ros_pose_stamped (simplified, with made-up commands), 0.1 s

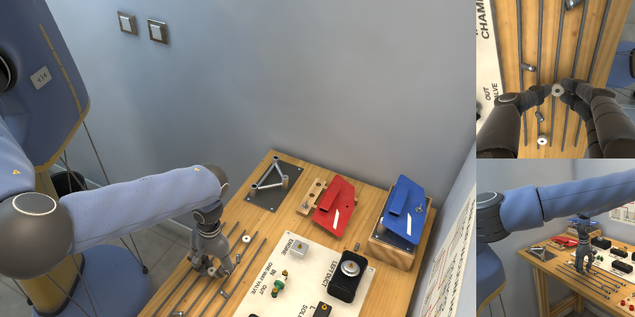R 652 -319 38, 1 1 -100, -92 39 0, 13, tips 0 -18 176, 15 17 177, -15 18 178. Base. Camera 793 -991 1067, -8 74 -66, 99 11 0
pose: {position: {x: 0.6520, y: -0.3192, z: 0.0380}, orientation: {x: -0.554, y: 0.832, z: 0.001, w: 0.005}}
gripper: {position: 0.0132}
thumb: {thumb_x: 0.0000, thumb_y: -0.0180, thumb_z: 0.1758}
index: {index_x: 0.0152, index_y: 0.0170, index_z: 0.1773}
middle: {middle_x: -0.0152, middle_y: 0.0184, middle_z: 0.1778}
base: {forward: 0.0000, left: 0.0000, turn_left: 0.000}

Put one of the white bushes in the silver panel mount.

pose: {position: {x: 0.6531, y: -0.3126, z: 0.0725}, orientation: {x: -0.554, y: 0.831, z: -0.024, w: 0.036}}
gripper: {position: 0.0000}
thumb: {thumb_x: 0.0000, thumb_y: -0.0102, thumb_z: 0.1729}
index: {index_x: 0.0152, index_y: 0.0110, index_z: 0.1753}
middle: {middle_x: -0.0152, middle_y: 0.0112, middle_z: 0.1752}
